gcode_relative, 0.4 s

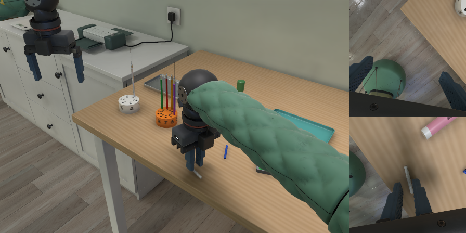R 574 -512 834, 0 0 -100, 65 -76 0, 18. L 705 -136 990, 0 0 -100, 0 -100 0, 110. Camera 40 -518 1338, 82 9 -56, 10 -99 0

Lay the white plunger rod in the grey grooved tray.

T1 G91 G1 X1.2 Y-0.8 Z-17.4
T2 G91 G1 X0.2 Y-0.5 Z-0.2
